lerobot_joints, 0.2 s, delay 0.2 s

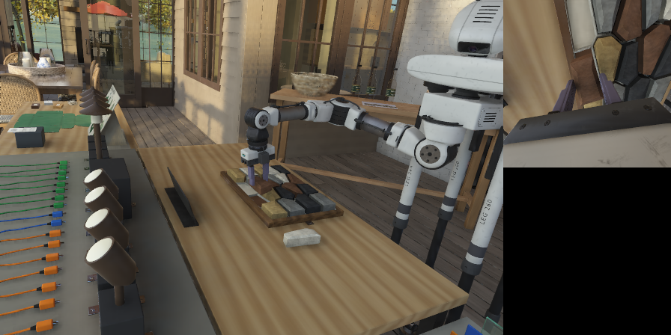R joints 69 101 -94 81 102 -95 94, 733 -278 97, -13 -1 -99, -98 -13 13, 45. Torso joints 583. Base. Camera 1261 737 564, -41 -84 -35, -91 41 8
{"j1.pos": 68.6, "j2.pos": 100.7, "j3.pos": -94.3, "j4.pos": 81.1, "j5.pos": 102.4, "j6.pos": -94.6, "j7.pos": 94.4, "grip.pos": 41, "t1.pos": 583.0, "forward.pos": 0.0, "left.pos": 0.0, "turn_left.pos": 0.0}

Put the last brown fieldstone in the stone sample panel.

{"j1.pos": 68.9, "j2.pos": 100.7, "j3.pos": -94.5, "j4.pos": 81.4, "j5.pos": 102.4, "j6.pos": -94.7, "j7.pos": 96.9, "grip.pos": 30, "t1.pos": 583.8, "forward.pos": 0.0, "left.pos": -0.2, "turn_left.pos": 0.0}
